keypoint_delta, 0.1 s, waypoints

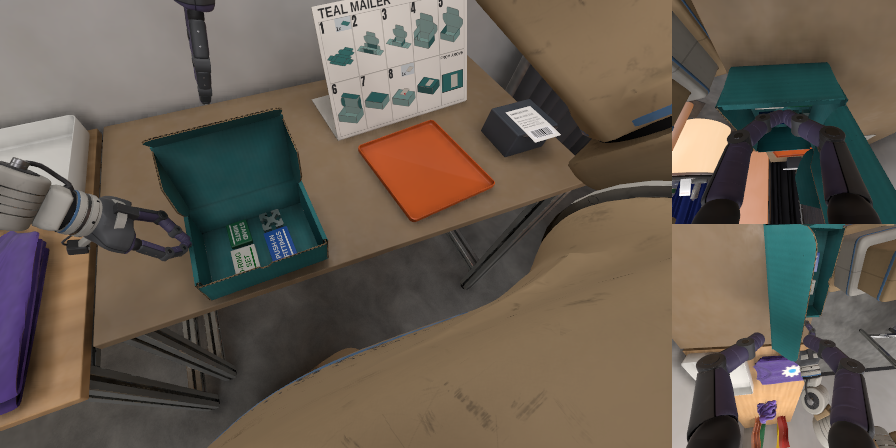R -186 262 400, -18 96 -21, 36 -14 -92, 45, tips 0 -31 146, 0 31 147. L -271 485 272, 45 86 23, -39 -4 92, 0, tips 0 5 145, 0 -5 146. Base. Head -34 57. Camera 589, 0 84 54, 100 0 0

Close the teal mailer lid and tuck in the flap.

R498502500500500500501500500t500500500i500500500 L501505501498500503501500495t500476485i500537472 B500500501 E503499
